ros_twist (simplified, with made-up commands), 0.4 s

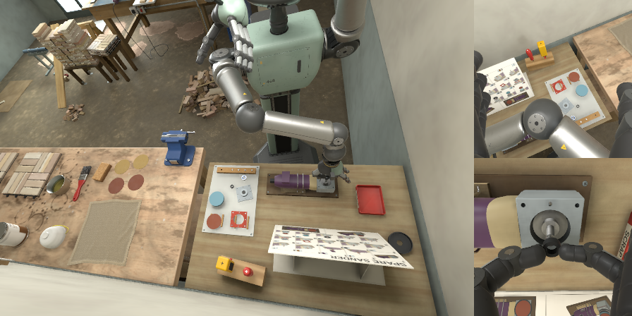R 489 125 101, 0 2 -100, 9 100 2, 11, tips 0 -16 129, 23 85 143, 0 13 131, -23 82 144. L 388 -186 707, 69 -39 -61, -58 -80 -15, 126, tips 0 76 145, 23 -74 147, 0 -74 147, -23 -74 147. Base. Camera 901 -93 1087, -50 -15 -85, 5 98 -21

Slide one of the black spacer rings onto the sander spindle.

right_twist: {linear: {x: 0.001, y: -0.001, z: -0.012}, angular: {x: 0.00, y: 0.00, z: 0.00}}
right_gripper: {position: 0.000}
right_thumb: {thumb_x: 0.000, thumb_y: 0.000, thumb_z: 0.000}
right_index: {index_x: 0.000, index_y: 0.000, index_z: 0.000}
right_middle: {middle_x: 0.000, middle_y: 0.000, middle_z: 0.000}
right_ring: {ring_x: 0.000, ring_y: 0.000, ring_z: 0.000}
left_twist: {linear: {x: 0.000, y: 0.000, z: 0.000}, angular: {x: 0.00, y: 0.00, z: 0.00}}
left_gripper: {position: 0.126}
left_thumb: {thumb_x: 0.000, thumb_y: 0.000, thumb_z: 0.000}
left_index: {index_x: 0.000, index_y: 0.000, index_z: 0.000}
left_middle: {middle_x: 0.000, middle_y: 0.000, middle_z: 0.000}
left_ring: {ring_x: 0.000, ring_y: 0.000, ring_z: 0.000}
cmd_vel: {linear: {x: 0.000, y: 0.000}, angular: {z: 0.000}}
